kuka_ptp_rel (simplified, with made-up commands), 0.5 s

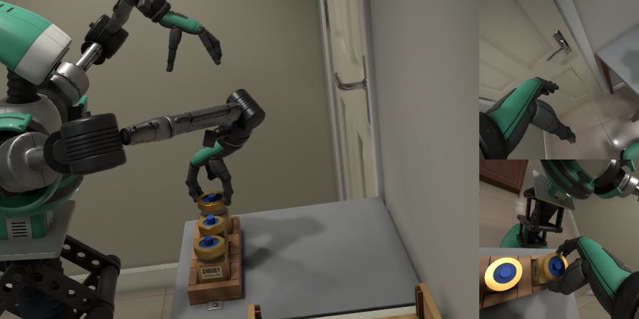R joints 123 48 -117 93 143 -91 -104, 423 -180 1013, 0 -1 -100, -78 63 0, 59, tips 17 11 124, 24 85 125, 6 84 125, -10 43 56, -22 42 51. L joints 130 57 -80 117 91 -97 60, 424 169 1221, 0 0 -100, -100 0 0, 96, tips 15 12 123, 21 -106 124, 4 -106 125, -13 -107 122, -28 -104 102. Torso joints 246. Base. Camera 451 -1587 1623, 3 93 -36, 99 -8 -14

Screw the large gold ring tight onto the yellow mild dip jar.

R: PTP_REL {A1 9.40, A2 19.90, A3 -5.32, A4 21.56, A5 -17.15, A6 30.29, A7 55.57}
R: GRIP(43.7)
R: SET_thumb({thumb_x -1.2, thumb_y 0.0, thumb_z 0.0})
L: PTP_REL {A1 -0.10, A2 -0.09, A3 -0.10, A4 -0.07, A5 -0.09, A6 0.08, A7 0.01}
